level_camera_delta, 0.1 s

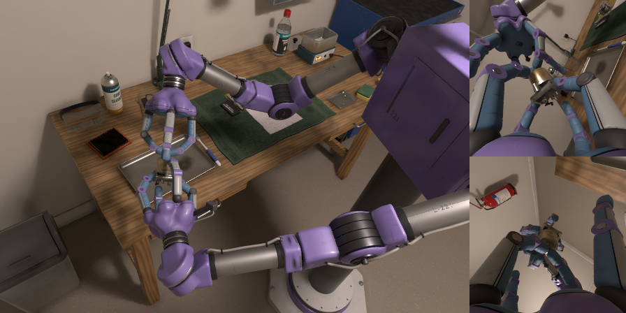R -118 699 607, -4 66 -75, 99 12 5, 3, tips 0 -10 164, 124 0 174, 0 12 164, -117 0 176. L -118 738 557, -26 0 96, 91 32 25, 38, tips 0 27 176, 60 0 179, -3 -30 178, -59 0 178. Camera 993, 8 75 66, 99 -10 0

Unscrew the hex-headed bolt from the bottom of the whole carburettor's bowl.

R500499501502468537497t500523477i506500496m500465462r500500500 L500500500500500500485t500472484i500500500m502552456r500500500
